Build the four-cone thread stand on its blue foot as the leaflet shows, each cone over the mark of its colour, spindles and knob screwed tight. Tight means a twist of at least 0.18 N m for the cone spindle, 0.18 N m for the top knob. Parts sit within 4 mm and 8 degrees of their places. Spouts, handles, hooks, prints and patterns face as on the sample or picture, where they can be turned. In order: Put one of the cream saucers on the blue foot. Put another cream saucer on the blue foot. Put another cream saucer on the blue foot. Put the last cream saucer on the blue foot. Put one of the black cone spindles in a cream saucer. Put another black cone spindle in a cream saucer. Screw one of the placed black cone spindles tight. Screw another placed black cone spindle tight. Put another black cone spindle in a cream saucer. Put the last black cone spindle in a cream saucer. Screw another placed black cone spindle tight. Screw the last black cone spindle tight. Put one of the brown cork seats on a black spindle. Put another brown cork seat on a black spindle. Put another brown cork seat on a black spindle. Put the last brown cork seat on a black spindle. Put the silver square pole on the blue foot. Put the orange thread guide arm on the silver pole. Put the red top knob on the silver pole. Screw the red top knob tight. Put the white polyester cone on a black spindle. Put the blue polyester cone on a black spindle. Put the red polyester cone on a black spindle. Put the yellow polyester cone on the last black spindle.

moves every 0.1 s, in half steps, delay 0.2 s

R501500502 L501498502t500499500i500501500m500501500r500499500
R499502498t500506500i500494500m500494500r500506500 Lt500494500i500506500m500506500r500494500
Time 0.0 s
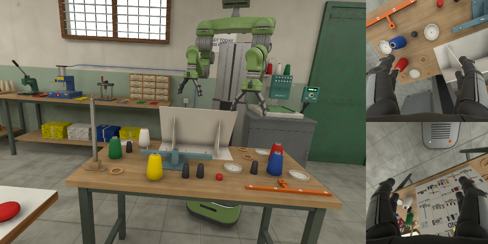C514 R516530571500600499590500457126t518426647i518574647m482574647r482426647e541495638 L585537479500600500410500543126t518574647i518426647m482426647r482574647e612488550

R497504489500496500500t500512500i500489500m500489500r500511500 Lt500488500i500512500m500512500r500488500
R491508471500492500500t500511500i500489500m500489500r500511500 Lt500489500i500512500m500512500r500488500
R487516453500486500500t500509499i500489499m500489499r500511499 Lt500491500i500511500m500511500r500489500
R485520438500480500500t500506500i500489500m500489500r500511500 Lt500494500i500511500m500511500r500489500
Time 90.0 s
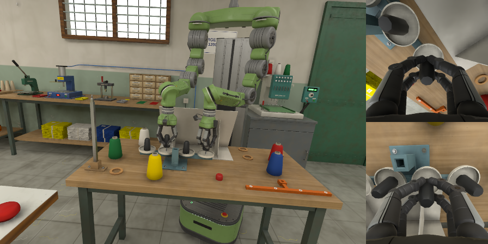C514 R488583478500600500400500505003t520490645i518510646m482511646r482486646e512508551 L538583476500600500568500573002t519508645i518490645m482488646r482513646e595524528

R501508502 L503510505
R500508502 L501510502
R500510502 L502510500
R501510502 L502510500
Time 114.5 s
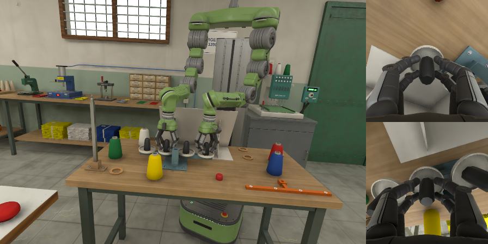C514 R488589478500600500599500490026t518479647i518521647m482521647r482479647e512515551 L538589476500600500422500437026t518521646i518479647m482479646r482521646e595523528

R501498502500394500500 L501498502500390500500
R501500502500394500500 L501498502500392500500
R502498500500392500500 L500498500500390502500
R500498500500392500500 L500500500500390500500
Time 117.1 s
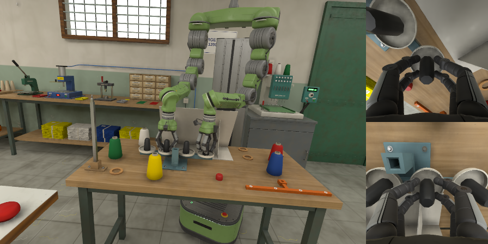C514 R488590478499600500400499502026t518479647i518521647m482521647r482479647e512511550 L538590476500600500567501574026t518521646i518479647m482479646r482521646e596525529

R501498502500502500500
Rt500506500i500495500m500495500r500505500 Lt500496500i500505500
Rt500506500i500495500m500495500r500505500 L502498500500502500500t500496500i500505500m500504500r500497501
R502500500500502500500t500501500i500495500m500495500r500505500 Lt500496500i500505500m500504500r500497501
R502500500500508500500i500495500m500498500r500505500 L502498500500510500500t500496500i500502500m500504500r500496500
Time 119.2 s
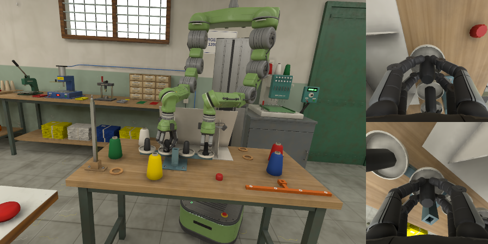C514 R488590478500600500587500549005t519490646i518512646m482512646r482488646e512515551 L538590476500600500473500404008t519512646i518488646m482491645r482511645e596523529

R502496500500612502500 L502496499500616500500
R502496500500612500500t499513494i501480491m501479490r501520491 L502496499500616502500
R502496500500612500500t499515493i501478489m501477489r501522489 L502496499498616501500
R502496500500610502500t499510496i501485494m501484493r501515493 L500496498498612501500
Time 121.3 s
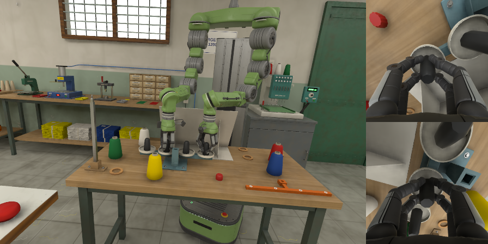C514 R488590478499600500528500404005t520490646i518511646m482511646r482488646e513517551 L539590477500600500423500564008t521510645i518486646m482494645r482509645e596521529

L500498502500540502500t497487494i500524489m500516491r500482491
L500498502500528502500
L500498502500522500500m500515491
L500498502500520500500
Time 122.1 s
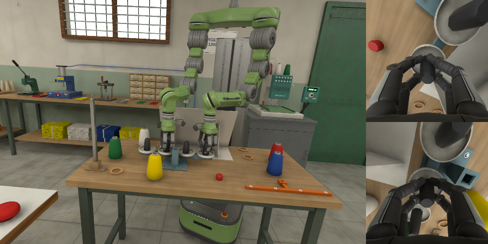C514 R488590478500600500528500404005t520490646i518511646m482511646r482488646e513517552 L539590476501600500455500589003t523505644i518486646m482499643r482507644e596520529

L499496504500520502500
L499496504500520500500
L499496504500520500500
L499496504500520500500t495495496m500510493
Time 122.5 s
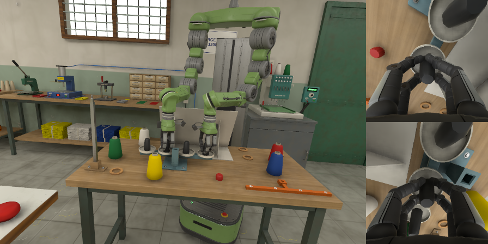C514 R488590478499600500528500404005t520490646i518511646m482511646r482488646e513517552 L539590476500600500466500594001t523503643i518486646m482500642r482508644e596520529

L499496504500520502500
L499496504500520502500t495496497
L499494504500520500500
L499494504500520500500
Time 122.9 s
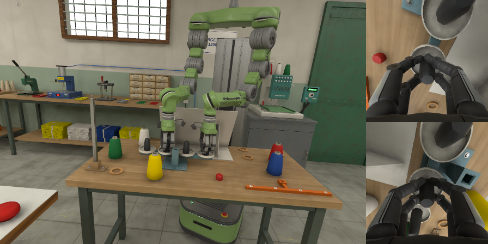C514 R488590478499600500528500404005t520490646i518511646m482511646r482488646e513517552 L539590476500600499478501598000t523502642i518486646m482501642r482508644e596520529

L499494504500520500500
L501498502500496500500
hold
hold
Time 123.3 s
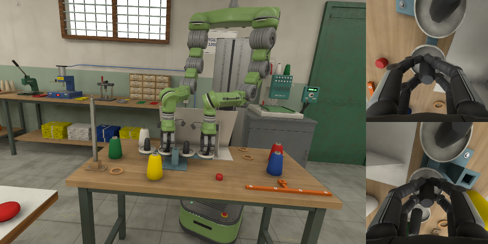C514 R488590478499600500528500404005t520490646i518511646m482511646r482488646e513517552 L539590476501600500485501599000t524501642i518486646m482502642r482509644e595520529

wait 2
Rt499510495i501485493m501485493r501515493 Lt496497497i500523489m500507494r500483491
Rt500502499i500496499m500496499r500504499 Lt496502500i500514494m500499499r500491496
Rt500499500i500501500m500501500r500499500 Lt496512503i500501499m500485503r500505501
Rt500499500i500502500m500501500r500499500 Lt496518505i500493501m500478505r500512503
Rt500498500i500502500m500501500r500498500 Lt495521505i500493501m500475506r500513503
Rt500498500i500503500m500502500r500497500 Lt495524506i500493501m500471507r500512503
Rt499492500i500508500m500507500r500492500 Lt495524505m500469507r500505500
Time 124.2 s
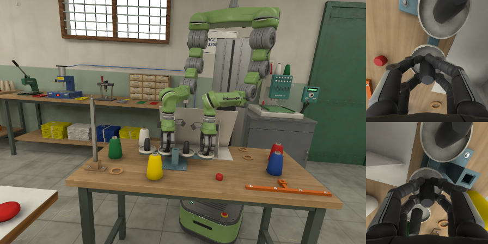C514 R488590478499600500528500404008t520488646i518513646m482513646r482487646e513517552 L539590476501600500481501598003t524503642i518484646m482500641r482512645e595520528

Rt499491500i500510500m500508500r500491500 Lt497507501i500499500m500483502r500501500
Rt499494500i500510500m500509499 Lt499497500m500500499
Ri500503500m500504500r500498500 Lt500493499i500501500m500507499
Rm500501500
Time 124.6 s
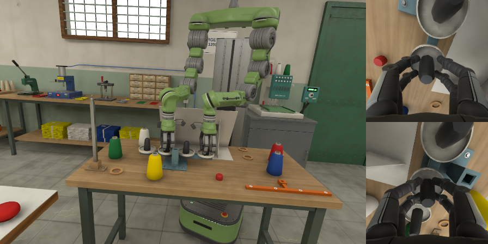C514 R488590479500600500528500404024t519480646i518521646m482520646r482479646e513517551 L539590476501600500482501598034t518528647i518478647m482471647r482522647e595520528

Ri500498501m500498501 Lm500505500
hold
hold
R500496502 L500496502
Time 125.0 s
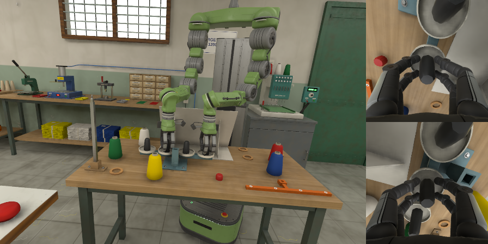C514 R488590479500600500528500404026t519479646i518522646m482522647r482479646e513517552 L539590476501600500482501598027t518522646i518479647m482478647r482521647e595520528

R500490502 L500490502
R502478500 L501480502
R502462500 L501464502
R502450500 L501450502
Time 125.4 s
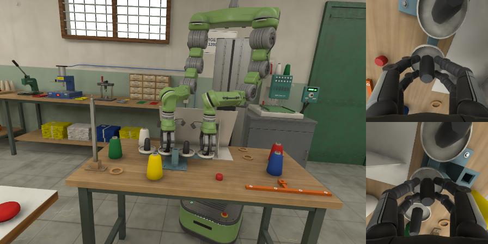C514 R488588479500600500528500404025t519479646i518521647m482521647r482479646e513517552 L539588476501600500482501598027t518521646i518479647m482479647r482521647e595519529

R501446502 L500444500
R501448502 L501450502
R502460500 L500462502
R502478500 L500476500
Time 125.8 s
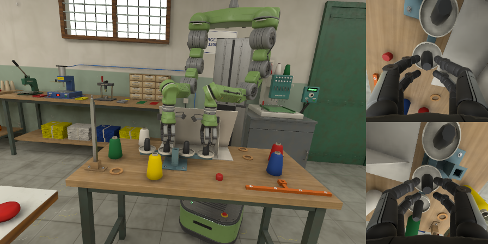C514 R488578479499600500528500404025t519479646i518521647m482521647r482479646e513516552 L539578476500600499482501598027t518521646i518479647m482479647r482521647e596518529

R501490502
hold
hold
L501498502
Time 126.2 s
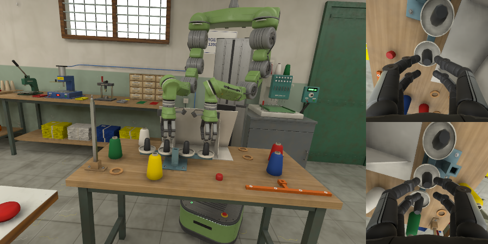C514 R488575479499600500528500404025t519479646i518521647m482521647r482479646e513516552 L539575476501600500482501598027t518521646i518479647m482479647r482521647e595517528

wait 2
Lt500504501i500496501m500496501r500504501
Lt500518504i500481504m500481504r500518504
Lt500535504i500464503m500464503r500536503
Lt500542500i500458500m500458500r500542500
Lt500533497i500464496m500463496r500537496
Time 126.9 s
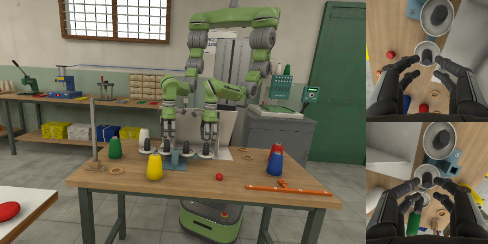C514 R488575479500600500528500404025t519479646i518521647m482521647r482479646e513516552 L539575476501600500482501598037t518527648i518474648m482474648r482526648e595517529

Lm500478496
Lt500511497
Li500496499
hold
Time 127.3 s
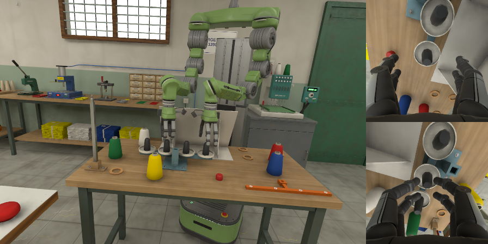C514 R488575479500600500528500404025t519479646i518521647m482521647r482479646e513516552 L539575476501600500482501598126t518571648i518428647m482428647r482572647e595517529

Lt501500500
R500498500t500496502i500504501m500505501r500496502
Rt500482505i500519504m500519504r500482505
Rt500465504i500537503m500537503r500465504 Lt500499500
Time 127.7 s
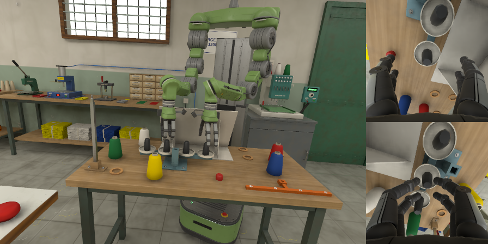C514 R488575479500600500528500404026t519479646i518521647m482521647r482479646e513516552 L539575476501600500482501598126t518575646i518426647m482426647r482574647e595517529

Rt500458500i500542500m500545499r500459500
Rt500467496i500537496m500536496r500463496
Rt500480496
Rt500489497i500510497r500489497
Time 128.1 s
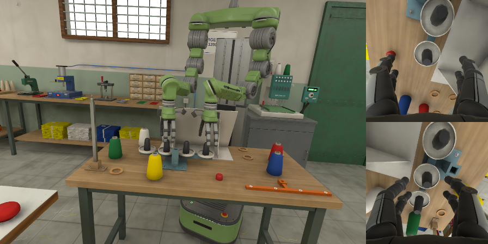C514 R488575478500600500528500404102t519440651i518559650m482560650r482442651e513516552 L539575476501600500482501598126t519574647i518426647m482426647r482574647e595517529

Rm500503499
hold
Rt500503500i500499500m500500499r500501500 Lt500499500i500501500m500501500r500499500
Rt500509500i500494500m500494500r500507500 L506496501500496500500t500493500i500507500m500506500r500493500
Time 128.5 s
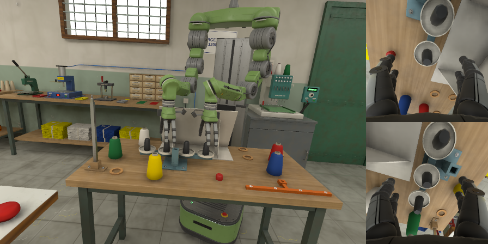C514 R488575478500600500528500404126t519425647i518573647m482573647r482426647e513516552 L539575476501600500482501598126t519574647i518426647m482426647r482574647e595517529

Rt500513500i500488500m500488500r500512500 L511492499500492500500t500488500i500512500m500511500r500488500
Rt500511500i500489500m500488500 L522484493500484500500t500488500i500511500m500511500r500489500
Rt500509499i500489499m500489499r500510499 L534476490500474500500t500491500i500510499m500510499r500490499
Rt500506500i500489500m500489500r500510500 L547468485500458500500t500494500i500510499m500510499r500490499
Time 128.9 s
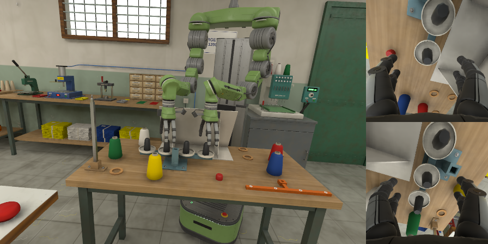C514 R488575478500600500528500404113t519436647i518565647m482565647r482435647e513516552 L540574476501600500479501598114t519565647i518435647m482435647r482565647e596517529

Rt500504500i500489500m500489500r500511500 L556460483500446500500t500496500i500511500m500510500r500490500
Rt500505500i500488500m500488500r500511500 L563458481500432500500t500495500i500512500m500511500r500488500
Rt500506500i500489497m500488497r500511499 L563458481500420500500t500494500i500512497m500512498r500488497
Rt500508500i500489493m500488492r500511494 L569466478500414498500t500492500i500512494m500511495r500488494
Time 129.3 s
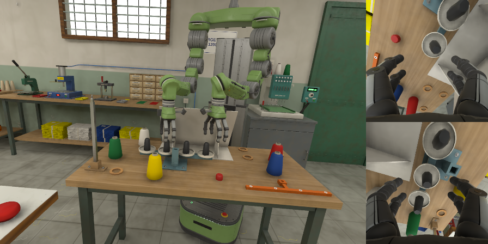C514 R488575478500600500528500404092t519443647i518552647m482551647r482447647e513516552 L550567473500600500449500586093t519557647i518447647m482447647r482553647e601516530

Rt500509500i500488488m500490490r500512489 L582476478500412498500t500491500i500512488m500512489r500488488
Rt500509497i500495493m500496493r500506493 L599488476500412498500t500491498i500505493m500506493r500495493
Rt500509494i500496494m500497494r500504493 L614494475500412500500t500491494i500504493m500504493r500496493
Rt500509491r500502496 L622500475500414500500t500491491i500501497m500502496
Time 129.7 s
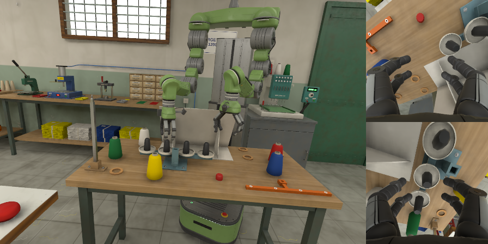C514 R488575478500600500528500404070t519452647i518538640m482538640r482461642e513516552 L563562469500600500412500548071t519549647i518462641m482461642r482538641e604516531

Rt500505493 L626506474500414498500t500495494
Rt500504494i500500499 L627510479500416498500t500496493
Rt500503498i500499500m500498500r500501500 L627510487500416498500t500497497i500501500m500501500r500499500
Rt500503501i500494498m500493498r500507498 L626512501500414498500t500497501i500506499m500506499r500494499
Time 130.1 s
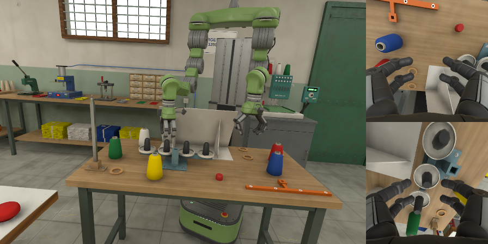C514 R488575478500600500528500404054t519463638i518534634m482534634r482466634e513516552 L590562463499600501402499480055t519537639i518466634m482466634r482534634e611518535

Rt500500501i500501500m500501500r500500499 L620514516500412498500t500500501i500499500m500499500r500501500
Rt500499499i500502500m500502500r500498500 L611518532501412496500t500501499i500499500
Rt500500497r500496501 L603520549501412496500t500500496m500497500r500503500
L595522563500412498500r500501500
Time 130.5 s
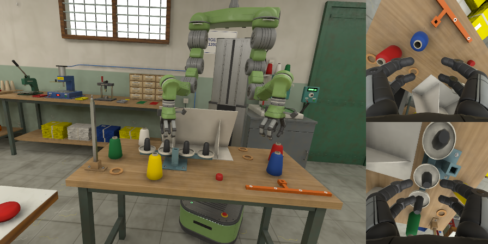C514 R488575478500600500528500404049t519466637i518531633m482531633r482469633e513516552 L612564463498600501427499432050t519534638i518468634m482469634r482531633e613519537

L588524576500412498500
L581528589501412496500
L574534597501412496500
L567546600500412498500
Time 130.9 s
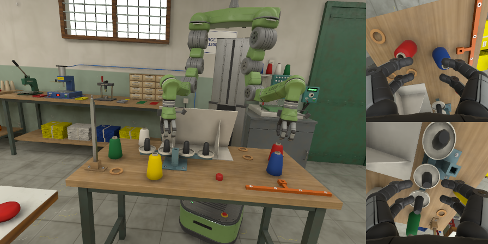C514 R488575478499600500528500404052t519466634i518535634m482534634r482466634e513516552 L632568475498600500481500402052t519534634i518466634m482466634r482534634e612522547

L559558600500412498500
L550570595502416499500
L541578589502422499500
L531584580500430498500
